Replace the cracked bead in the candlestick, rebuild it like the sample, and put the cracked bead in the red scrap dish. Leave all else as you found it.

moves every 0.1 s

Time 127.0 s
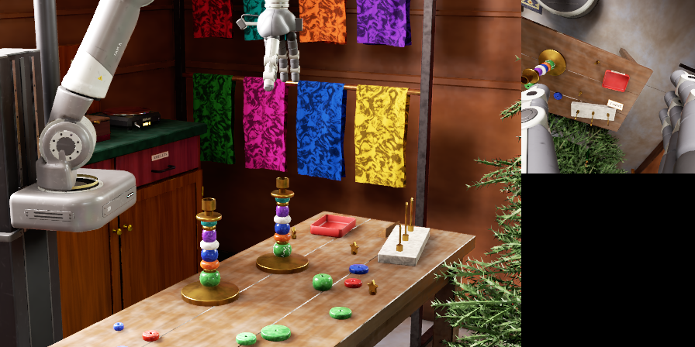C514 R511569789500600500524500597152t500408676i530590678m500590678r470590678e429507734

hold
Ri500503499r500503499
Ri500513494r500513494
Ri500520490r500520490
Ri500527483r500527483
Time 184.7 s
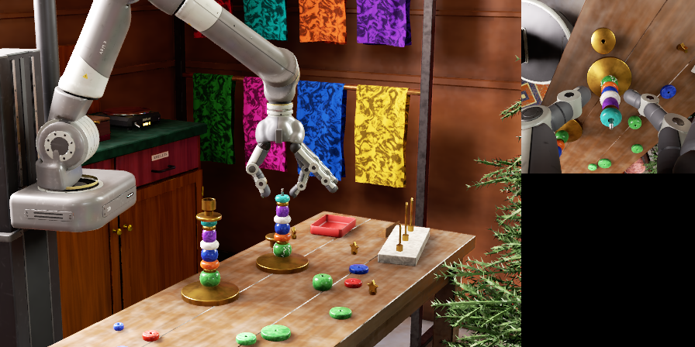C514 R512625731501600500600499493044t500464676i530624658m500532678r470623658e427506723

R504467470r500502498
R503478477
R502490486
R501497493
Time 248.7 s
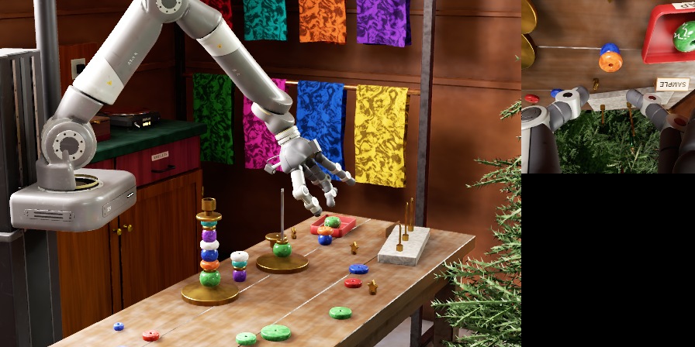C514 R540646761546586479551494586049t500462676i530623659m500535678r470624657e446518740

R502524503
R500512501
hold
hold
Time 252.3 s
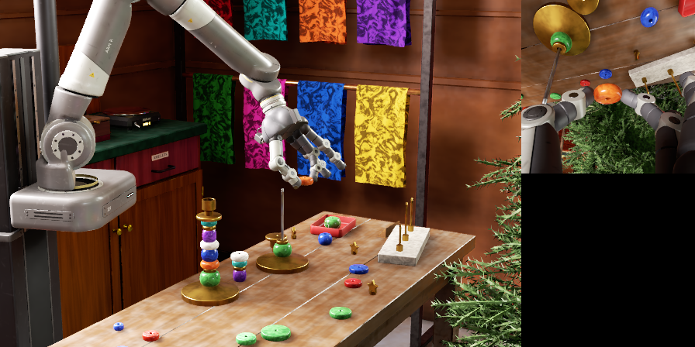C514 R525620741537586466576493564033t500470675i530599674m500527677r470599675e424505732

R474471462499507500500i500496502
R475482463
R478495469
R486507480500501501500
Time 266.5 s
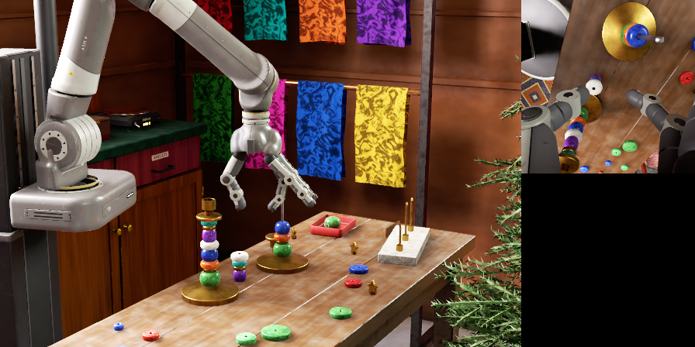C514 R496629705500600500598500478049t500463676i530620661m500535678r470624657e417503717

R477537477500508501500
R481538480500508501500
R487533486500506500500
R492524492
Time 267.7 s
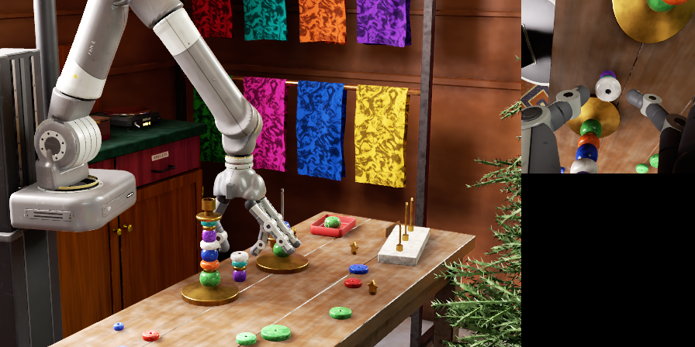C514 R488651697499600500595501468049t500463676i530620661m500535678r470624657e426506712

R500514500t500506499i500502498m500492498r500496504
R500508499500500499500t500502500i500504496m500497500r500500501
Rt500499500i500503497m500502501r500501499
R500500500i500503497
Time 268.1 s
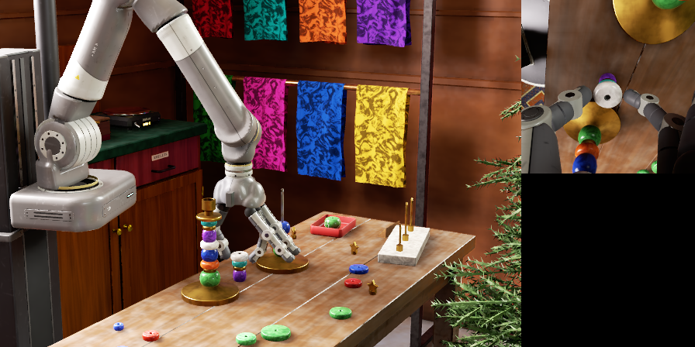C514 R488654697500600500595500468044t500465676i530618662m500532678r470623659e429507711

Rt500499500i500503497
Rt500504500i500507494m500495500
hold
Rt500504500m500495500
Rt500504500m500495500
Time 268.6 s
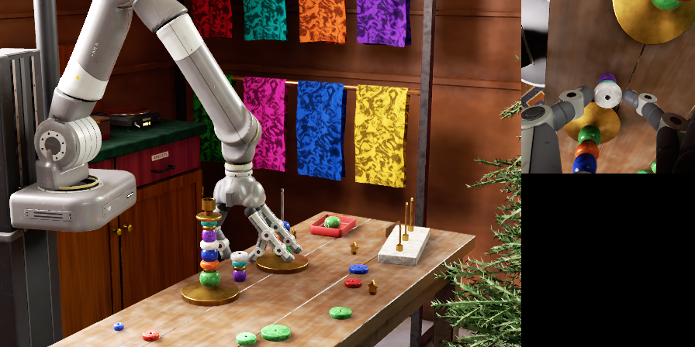C514 R488654697500600500595500468038t500468676i530624658m500529678r470622659e428507711

Rt500501500m500497499
Rt500505499i500498502m500491497r500500499
Rt500509497i500494505m500486495r500496503
Rt500510497i500490508m500484495r500493506
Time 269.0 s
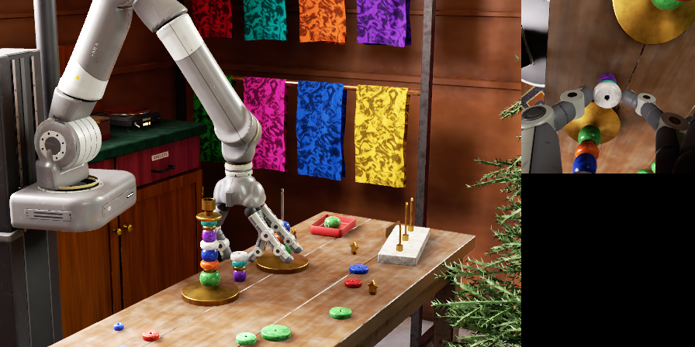C514 R488654697500600500595500468035t500468676i530622659m500527677r470618663e428507711

R500496500t500511497r500494505
R500490500i500492506r500495503
R503478503500498500500i500492505r500496503
R508465508500496500500i500492505r500498501
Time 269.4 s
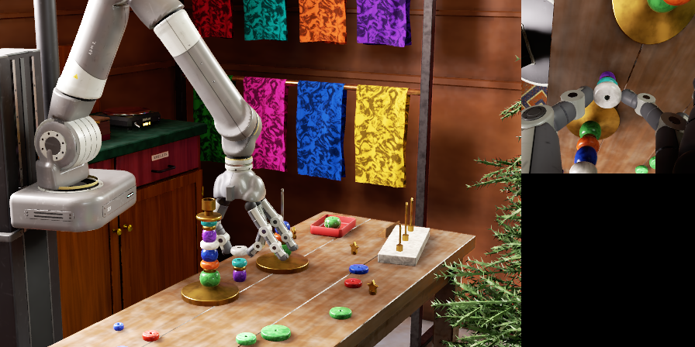C514 R489649698500600500595500469033t500469675i530611668m500526677r470608670e425506712

R514457514500494500500i500492505
R519457520500492501500i500492505
R523459524500491501500i500492505r500496502
R525461526500491500500i500494503r500494503
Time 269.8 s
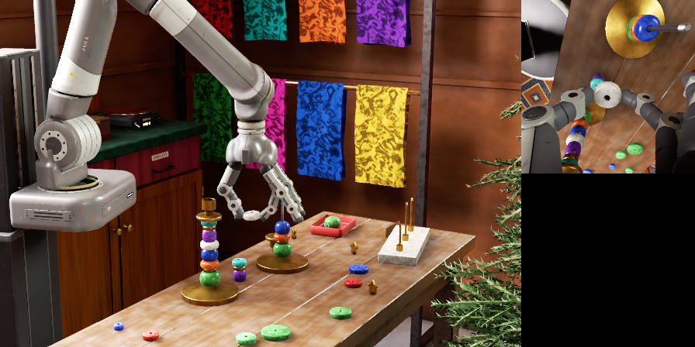C514 R497630706500600500598500480033t500469675i530601674m500526677r470607670e418503717

R526464527500491500500r500494503
R526467527501491501500r500494503
R523475523501493501500i500498501r500494503
R516487515500497500500
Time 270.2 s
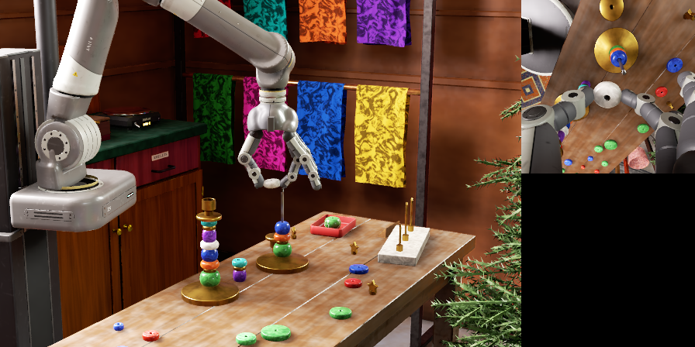C514 R508616717500600500600500493033t500470675i530598675m500526677r470599674e419503719

R508495509i500497501r500495502
hold
hold
hold
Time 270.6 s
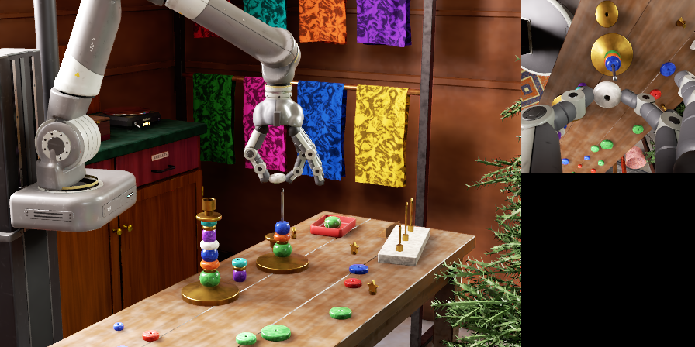C514 R510615719500600500600500493033t500470675i530594676m500526677r470595676e421504719

hold
R506505505
R511510510
R509513508500499500500
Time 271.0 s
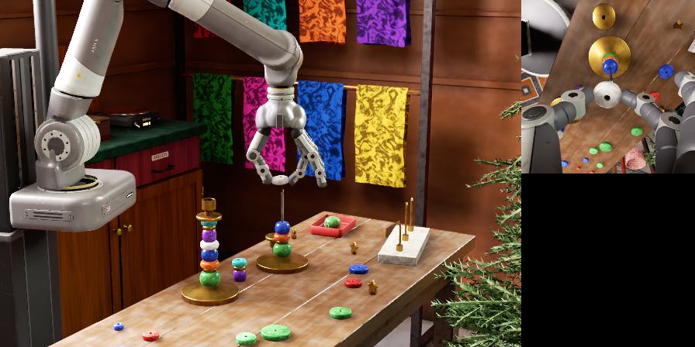C514 R512617721500600500600500493033t500470675i530594676m500526677r470595676e424505719

R503513503
R499516500
R499521499
R500529500
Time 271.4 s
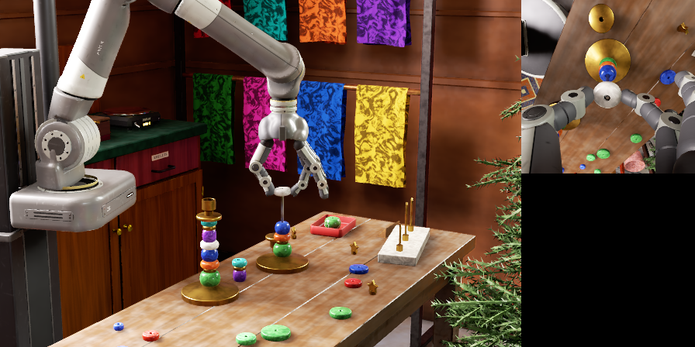C514 R513625722500600500600500494033t500470675i530595676m500526677r470595676e428506719

R500533500
R500529500
R500522500
R499515500
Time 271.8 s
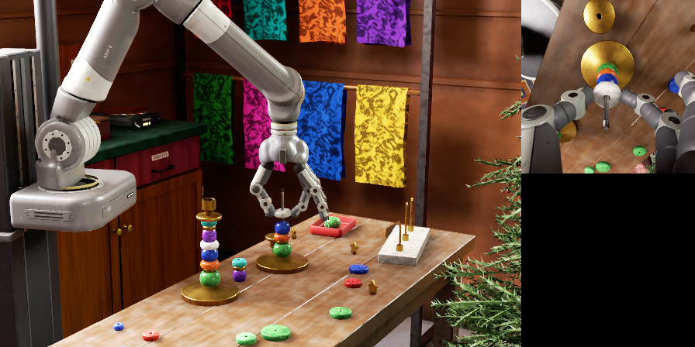C514 R513636722499600500600501494033t500469675i530595676m500526677r470595676e434509718

R500510500
R500504500
hold
hold
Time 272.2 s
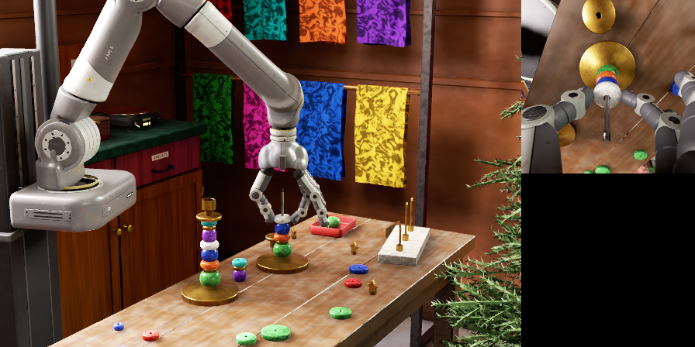C514 R513640722500600500600500494033t500470675i530595676m500526677r470595676e435510718

hold
Rt500505499m500493499
Rt500501500m500499500
Rt500498500m500501500
Rt500497500m500502499
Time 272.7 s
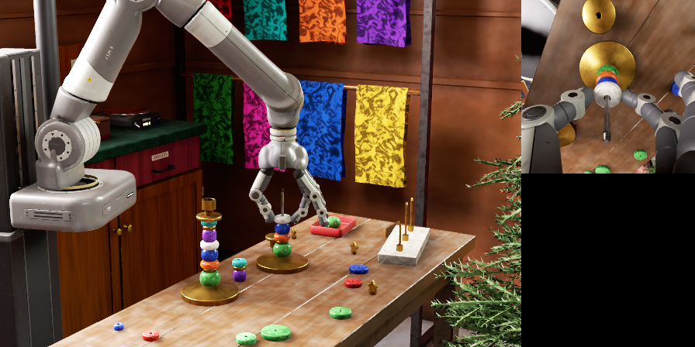C514 R513640722500600500600500494036t500469676i530595676m500528678r470595676e435510718

Rt500496500m500503499
hold
Ri500506497m500503500r500505497
Ri500516491m500503501r500516491
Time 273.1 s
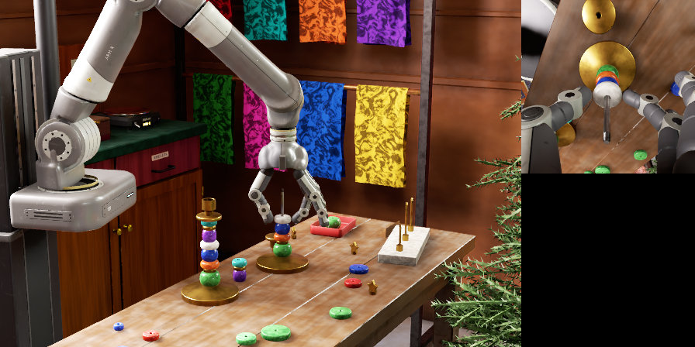C514 R513640722500600500600500494042t500465676i530596676m500531677r470596676e435510718

R500496500t500497500i500520488m500504501r500517491
R500490500i500519487r500520487
R500480500i500514490m500503500r500515489
R500468499r500511492
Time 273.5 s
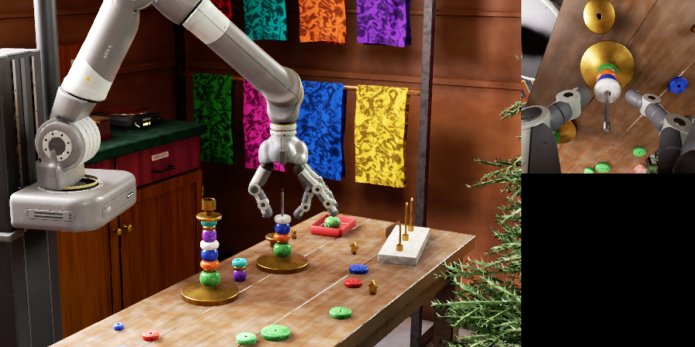C514 R513635722500600500600500494048t500463676i530619662m500534678r470618662e433509718

R500460499i500506496m500501500
R500458500r500503498
R497466497t500501500m500498500
R493478492500502500500t500505499i500497502m500493498r500498501
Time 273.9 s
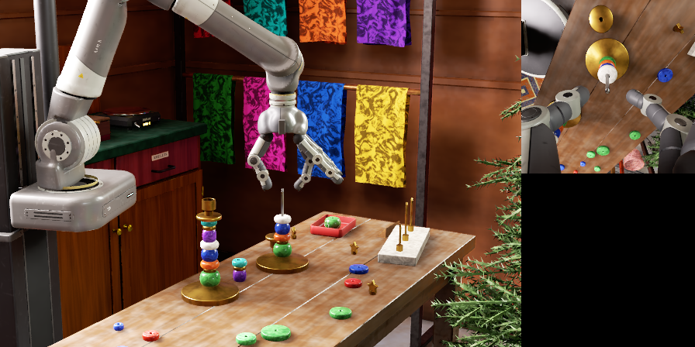C514 R513618722500600500600500494049t500463676i530624657m500535678r470624657e424505719

R486495485500504501500t500501500i500500499m500498500r500500499
R478512477500505501500t500505499i500498502m500493499r500499500
R474524472500507500500t500501500i500502498m500499500r500504496
R473531471500508500500t500505500i500497503m500493499r500503497
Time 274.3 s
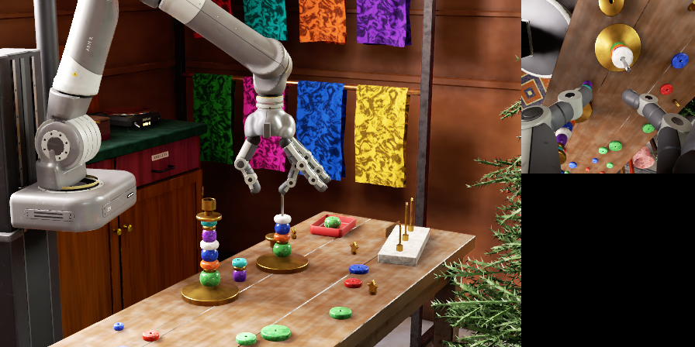C514 R504622713500600500599500486039t500466675i530623658m500529677r470618663e418503718

R474536473500508500500t500499501i500502499m500503501r500509492
R475539474500508500500m500504501
R477540477500508500500r500505496
R480540480500508500500r500503497
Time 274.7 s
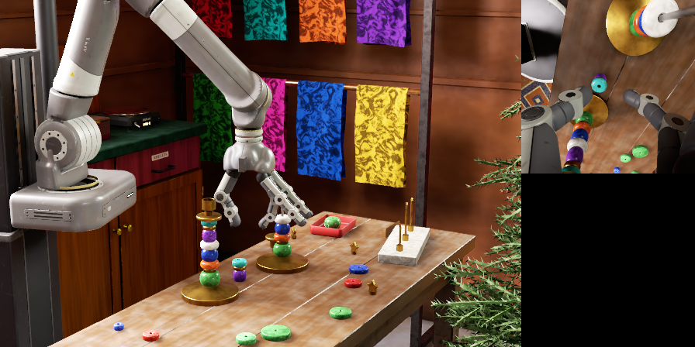C514 R494636702500600500597500475041t500466676i530624657m500531678r470624658e420504715

R486535485499506500500r500501499
R493526492499503500500
R497515497
R499506499500500500500
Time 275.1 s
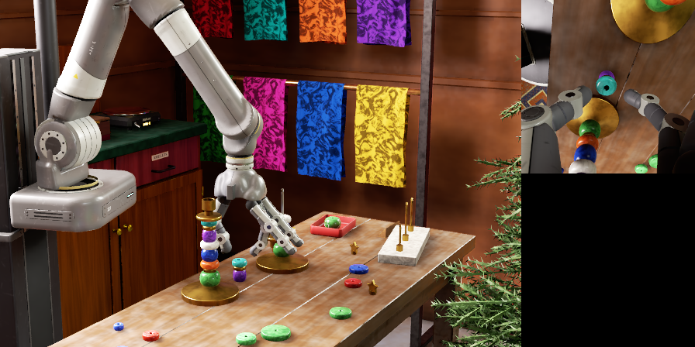C514 R489650697500600500595500468043t500466676i530624658m500532678r470625657e426506712

hold
hold
hold
R499507501
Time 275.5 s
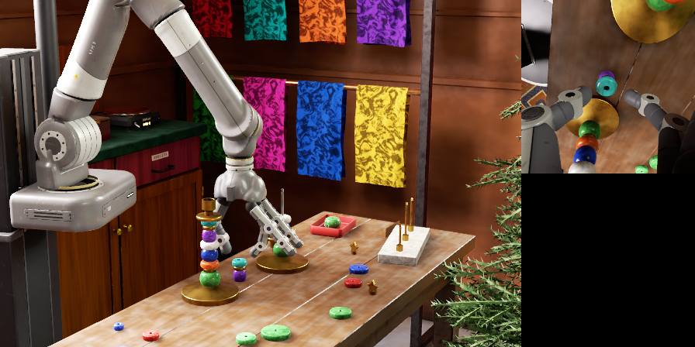C514 R489651697500600500595500468043t500466676i530624658m500532678r470625657e427506712

R498516501
R499525501
R500528500t500501500
R500522500t500504499i500500499m500495499r500498502
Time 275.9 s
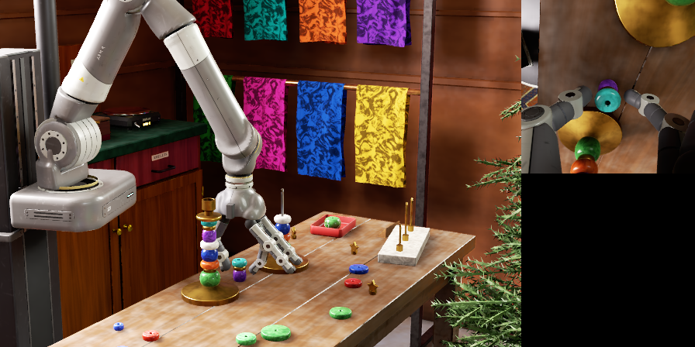C514 R488662697499600500595501468043t500466676i530624658m500532678r470625657e434510710

R500512500t500502500i500501499m500499500r500499500
R500505500t500504499i500501499m500495499r500499501
Rt500499500i500503497m500501500r500501499
Ri500504496m500501501
Rt500503501i500503497m500498501r500502498
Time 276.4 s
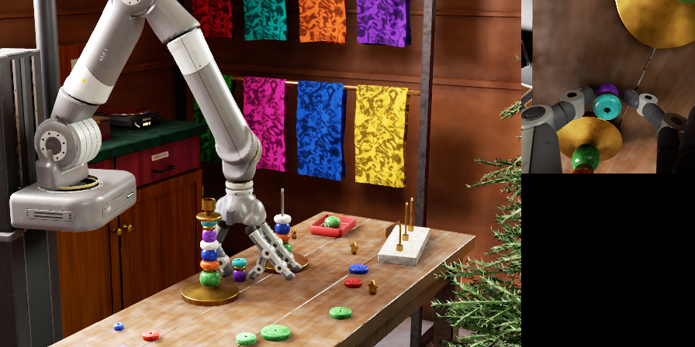C514 R488664697500600500595500468038t500468675i530621660m500530678r470623659e437512709

Rm500496500
Rt500505500m500495500
Rt500505500m500495500
Rt500506500i500504496m500495500
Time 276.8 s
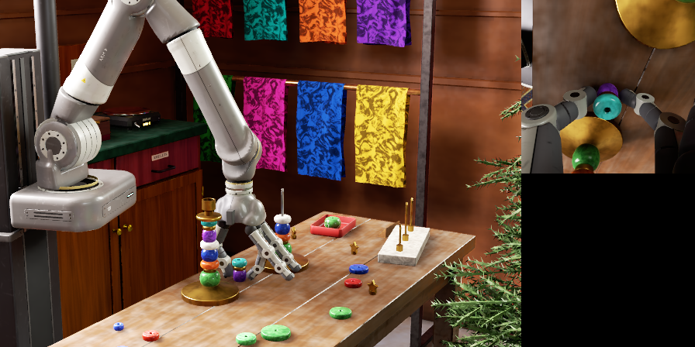C514 R488664697500600500595500468029t500472676i530621661m500525678r470622660e437512709

Rt500505500m500495500
Rt500502499m500498499
Rt500505498i500502498m500492497r500501499
Rt500509497i500498501m500486495r500496503
Rt500511496i500495504m500484494r500493506
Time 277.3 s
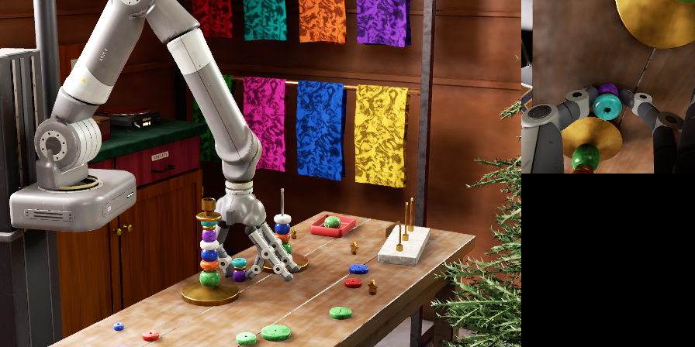C514 R488664697500600500595500468024t500475676i530616665m500522678r470617663e437512709

R499498500i500494504m500484494r500492506
R499493500i500496503r500494504
R501485500i500498501
R504472503500498500500r500494504
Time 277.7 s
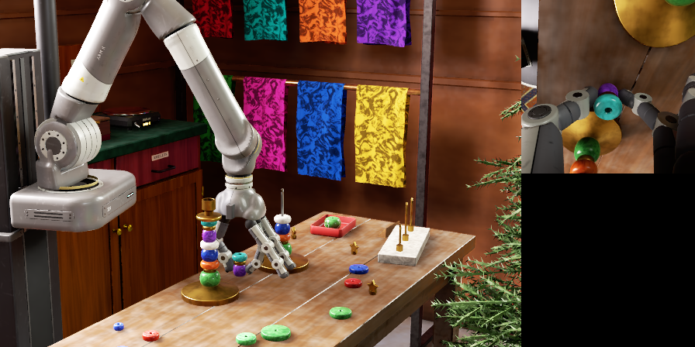C514 R488661697500600500595500468024t500475676i530608671m500522678r470610669e434510710

R507462508500496500500i500501499r500493504
R511457512500495500500
R514456514500494500500
R516457516500494501500i500504497r500496502
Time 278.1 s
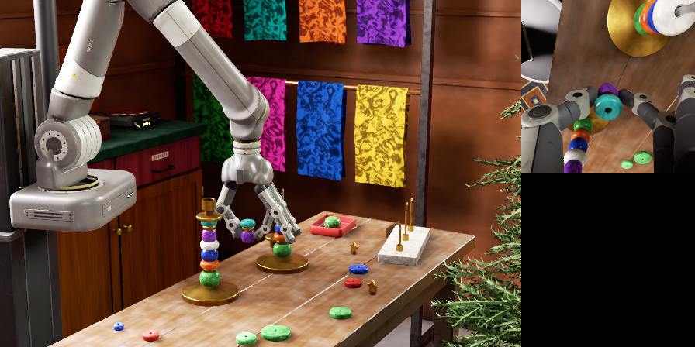C514 R493643702501600500597499475024t500475676i530604673m500522678r470603673e423505715

R517458518500494501500r500495502
R518460519500493500500
R519460519501493500500r500496502
R520461520501494501500r500496502
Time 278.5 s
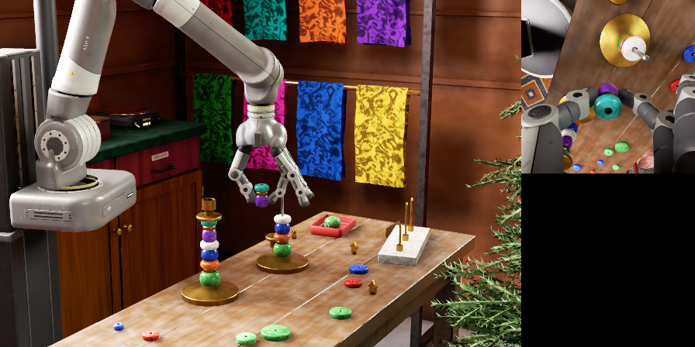C514 R502622711500600500599500486024t500475676i530602674m500522678r470597675e417503718

R521464521500494501500
R519472519500495500500
R516482517500496500500
R511495510
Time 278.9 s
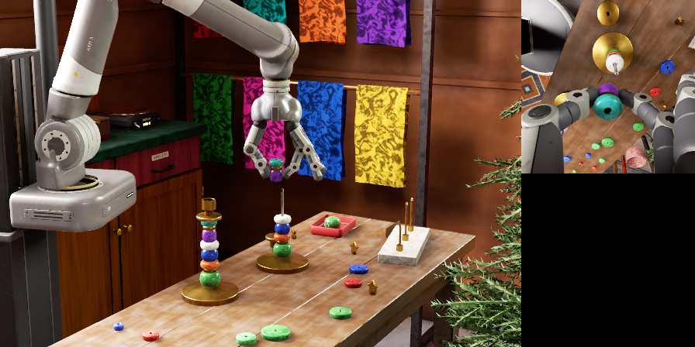C514 R509612719500600500600500493024t500475676i530602674m500522678r470595676e419503720

R506504505
R502505502
hold
hold
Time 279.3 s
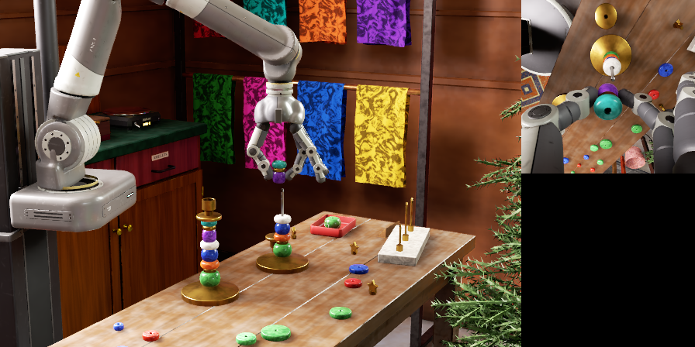C514 R511613720500600500600500493024t500475676i530602674m500522678r470595676e421504720

R504503504
R507508508
R505511506
R501511502
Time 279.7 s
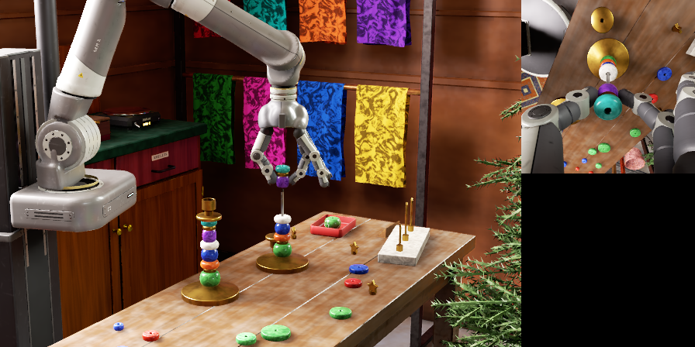C514 R513617722499600500600501493024t500475676i530602674m500522678r470595676e424505720

R499511500
R500512500
R500513500
R500513500
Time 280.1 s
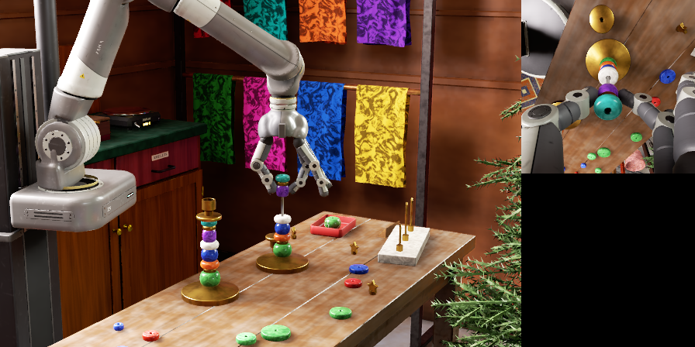C514 R513623722500600500600500493024t500475676i530602674m500522678r470595676e426506719

R500513500
R500513500
R500517500
R499521500
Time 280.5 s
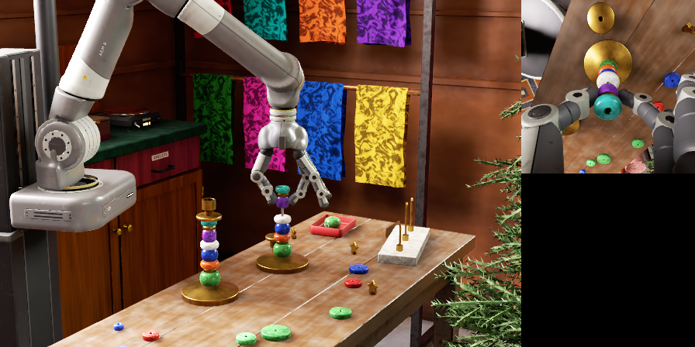C514 R513630722500600500600500493024t500475676i530602674m500522678r470595676e429507719

R499517500
R500509500
R500503499
R500501499
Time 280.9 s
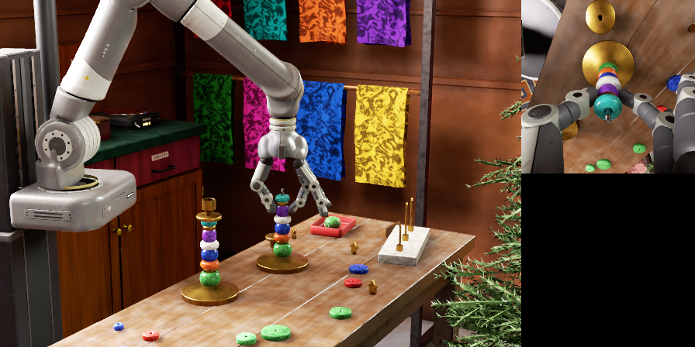C514 R513634722500600500600500493024t500475676i530602674m500522678r470595676e432508719

hold
hold
Rt500508498i500505497m500488496
Rt500503499i500502499m500496499
Rt500499500i500500501m500501500
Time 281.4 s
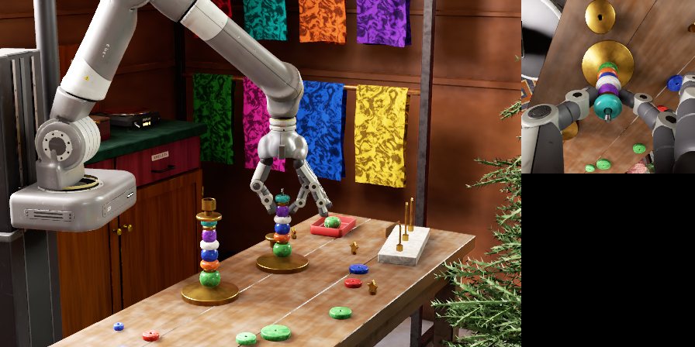C514 R513634722500600500600500493025t500475676i530603673m500523678r470595676e432508719

Rt500498500m500502500
Rt500497500m500503500
R500500500t500496500m500504500
Rt500494500i500511493m500505500r500515492
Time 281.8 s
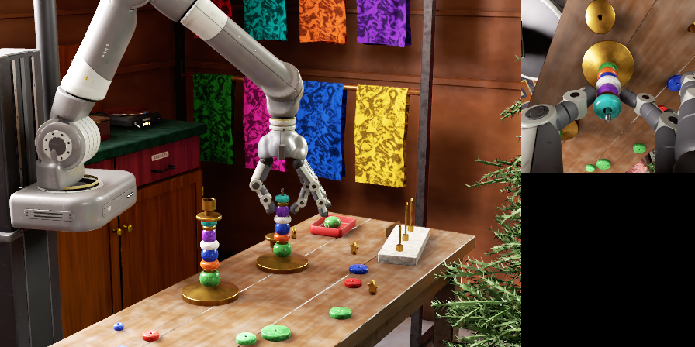C514 R513634722500600500600500493033t500471676i530602674m500527678r470595676e432508719

Ri500516489r500519489
Rt500497500i500511492r500519489
Ri500512491r500516489
R500499500t500498500m500503500r500511491
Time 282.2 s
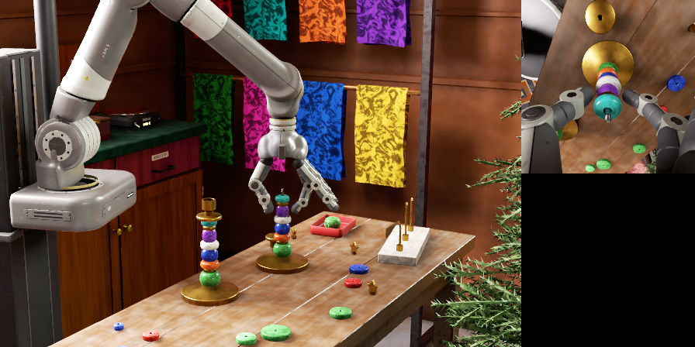C514 R513634722500600500600500493039t500467676i530616664m500530678r470618663e432508719

R500495500t500498500i500508493r500506494
R500488500r500505496
R500477500r500503497
R500469500
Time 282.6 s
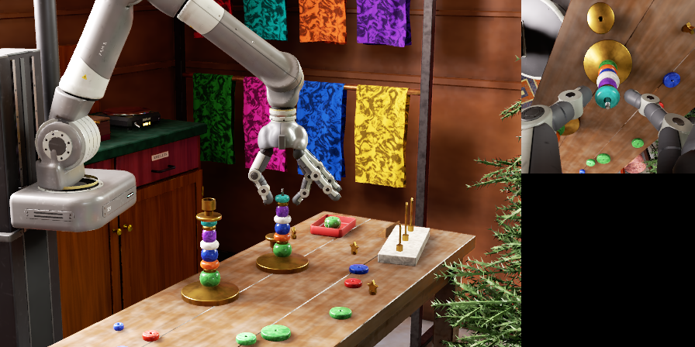C514 R513626722500600500600500493043t500466676i530624657m500533678r470620661e429507719

R499470500r500505496
R499477501t500496500m500504500r500503497
R500491507t500490500m500509500
R499506516r500505496
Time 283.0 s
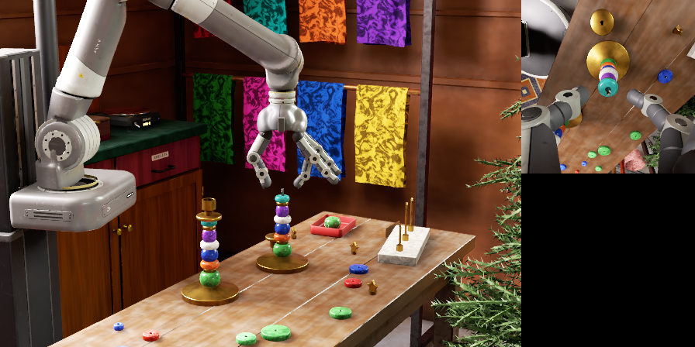C514 R512619725500600500600500493054t500460676i530624657m500538678r470618663e424505720

R497522526r500503497
R496534532
R496540534r500505496e520509503
R496543533m500501500r500509492
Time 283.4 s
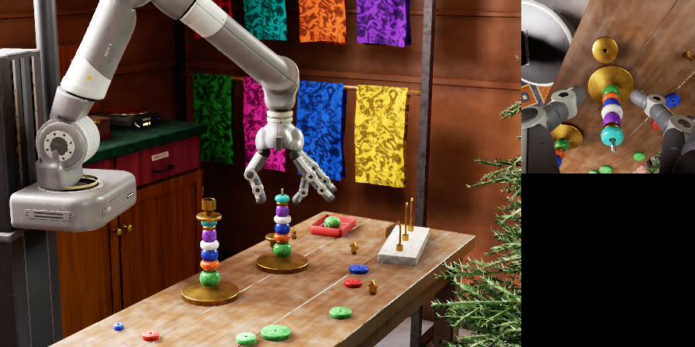C514 R511634739499600499600501493062t500456676i530624657m500541678r470620662e431508722

R497544528r500508493
R497543524r500504496
R498534515r500501499
R499523506
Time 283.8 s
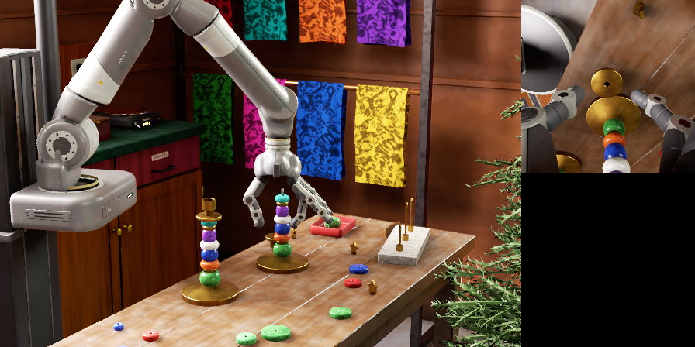C514 R510651747499600499600501493062t500456676i530624657m500542678r470625657e442514725

R500511501
hold
hold
hold
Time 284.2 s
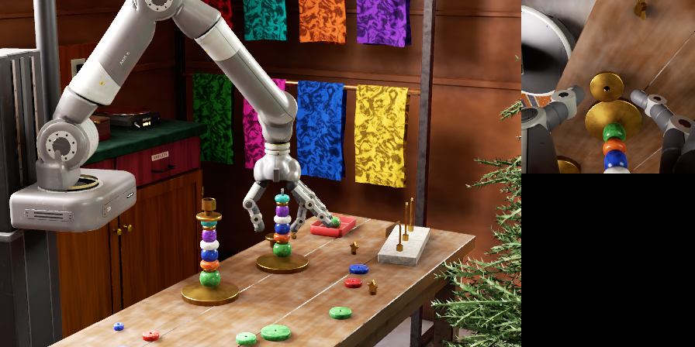C514 R510653747500600500600500493062t500456676i530624657m500542678r470625656e444515725

hold
R499507500
R498514500t500501500m500499500
R499514500t500504499i500498502m500494499r500498502
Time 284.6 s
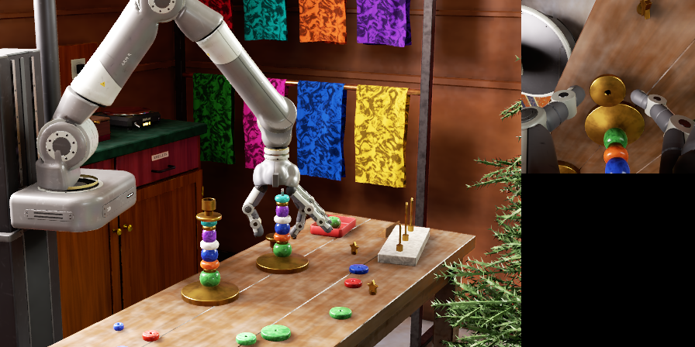C514 R510657748500600500600500493061t500456676i530624657m500541678r470625656e445516726

R500510499t500501500i500501500m500499500r500499500
R500505499
Rr500501499
Rr500505496
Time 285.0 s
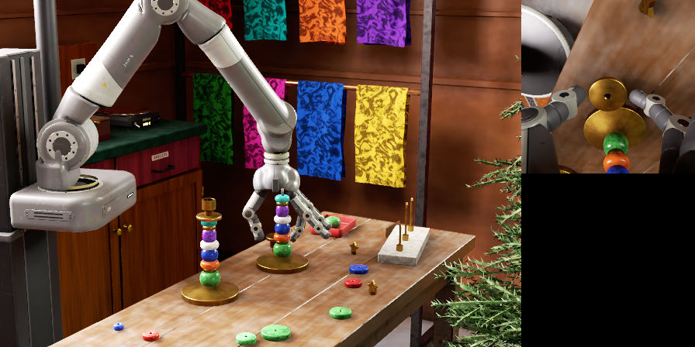C514 R510659747500600500600500493059t500457676i530624658m500540678r470621660e447517726

Rt500504500m500496500r500504496
Rt500505500m500495500
Rt500505500m500495500
Rt500505500m500495500
Rt500501500m500499500
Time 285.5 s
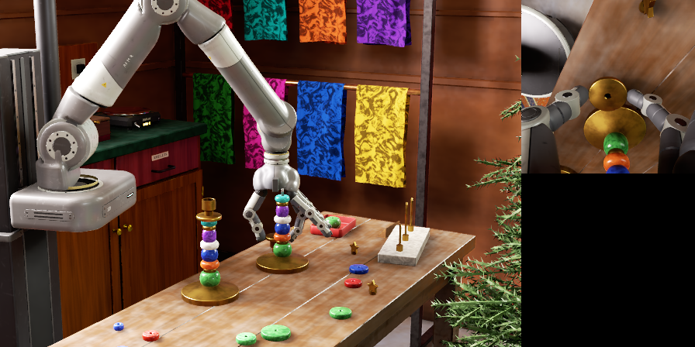C514 R510659747500600500600500493051t500462676i530624658m500536678r470624657e447517726

Rt500504499i500500499m500494499r500499501
Rt500508498i500497503m500488497r500495505
Rt500511497i500493506m500483495r500493506
R500499500i500492506m500484496r500493506
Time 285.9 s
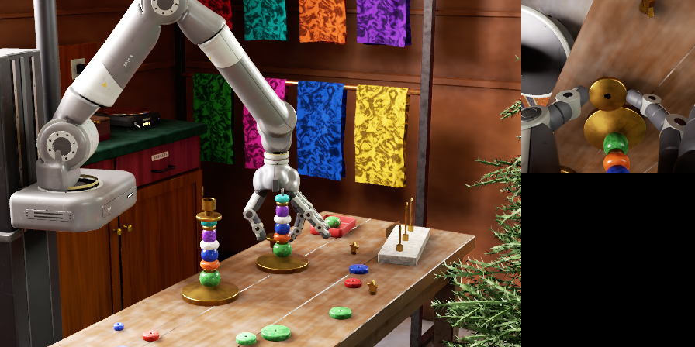C514 R510659747500600500600500493048t500463676i530618663m500534678r470619662e447517726

R500493500t500511498i500491507m500484496r500492506
R500484499i500493505r500492506
R500469497i500494504r500492506
R501455495r500492505
